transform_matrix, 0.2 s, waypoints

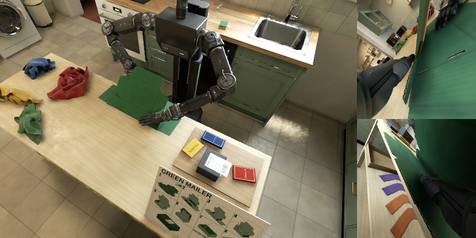R 380 -155 786, 23 17 -96, 74 61 29, 25, tips 47 87 62, 23 120 81, 3 130 85, -15 121 82, -33 101 74. L 546 100 826, 13 -17 -98, -37 91 -20, 25, tips 45 -87 63, 22 -121 81, 4 -129 85, -15 -122 82, -34 -104 70. Base. Camera 1068 487 1769, -54 -24 -81, -47 88 5
right matrix: -0.635 0.738 0.226 0.380 0.772 0.611 0.174 -0.155 -0.010 0.285 -0.958 0.786; gripper: 0.025; thumb: 0.047 0.087 0.062; index: 0.023 0.120 0.081; middle: 0.003 0.130 0.085; ring: -0.015 0.121 0.082; little: -0.033 0.101 0.074
left matrix: -0.920 -0.370 0.130 0.546 -0.388 0.906 -0.167 0.100 -0.056 -0.204 -0.977 0.826; gripper: 0.025; thumb: 0.045 -0.087 0.063; index: 0.022 -0.121 0.081; middle: 0.004 -0.129 0.085; ring: -0.015 -0.122 0.082; little: -0.034 -0.104 0.070
base: 0.000 0.000 0.000

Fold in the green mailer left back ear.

right matrix: -0.629 0.760 0.165 0.375 0.777 0.615 0.134 -0.158 0.000 0.212 -0.977 0.771; gripper: 0.011; thumb: 0.046 0.087 0.062; index: 0.021 0.112 0.090; middle: 0.006 0.104 0.105; ring: -0.012 0.108 0.093; little: -0.033 0.103 0.072
left matrix: -0.922 -0.363 0.134 0.547 -0.382 0.911 -0.158 0.100 -0.064 -0.197 -0.978 0.823; gripper: 0.030; thumb: 0.052 -0.083 0.065; index: 0.023 -0.120 0.081; little: -0.034 -0.104 0.071
